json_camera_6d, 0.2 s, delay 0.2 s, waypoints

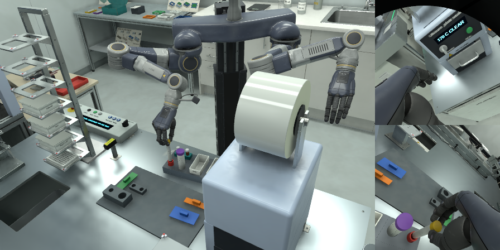R -78 65 1221, 5 84 54, -54 48 -69, 13, tips 15 33 124, 23 61 124, 5 62 125, -10 43 56, -22 42 50. L 499 -51 1048, 8 82 57, 47 -53 70, 96, tips 15 12 123, 21 -106 124, 4 -106 125, -13 -107 122, -28 -104 102. Base. Camera 898, -8 -82 -57
{"right": {"position": [-0.078, 0.065, 1.221], "rotation": [0.841, 0.261, -0.474, -0.540, 0.477, -0.694], "gripper": 0.013, "thumb": [0.015, 0.033, 0.124], "index": [0.023, 0.061, 0.124], "middle": [0.005, 0.062, 0.125], "ring": [-0.010, 0.043, 0.056], "little": [-0.022, 0.042, 0.050]}, "left": {"position": [0.499, -0.051, 1.048], "rotation": [-0.877, -0.211, 0.432, 0.473, -0.534, 0.700], "gripper": 0.096, "thumb": [0.015, 0.012, 0.123], "index": [0.021, -0.106, 0.124], "middle": [0.004, -0.106, 0.125], "ring": [-0.013, -0.107, 0.122], "little": [-0.028, -0.104, 0.102]}, "base": [0.000, 0.000, 0.000]}

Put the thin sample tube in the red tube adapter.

{"right": {"position": [-0.077, 0.073, 1.226], "rotation": [0.844, 0.254, -0.472, -0.534, 0.475, -0.699], "gripper": 0.000, "thumb": [0.015, 0.045, 0.120], "index": [0.023, 0.056, 0.123], "middle": [0.005, 0.054, 0.122], "ring": [-0.011, 0.043, 0.055], "little": [-0.021, 0.041, 0.051]}, "left": {"position": [0.499, -0.051, 1.048], "rotation": [-0.878, -0.209, 0.430, 0.471, -0.536, 0.701], "gripper": 0.096, "thumb": [0.015, 0.012, 0.123], "index": [0.021, -0.106, 0.124], "middle": [0.004, -0.106, 0.125], "ring": [-0.013, -0.107, 0.122], "little": [-0.028, -0.104, 0.102]}, "base": [0.000, 0.000, 0.000]}
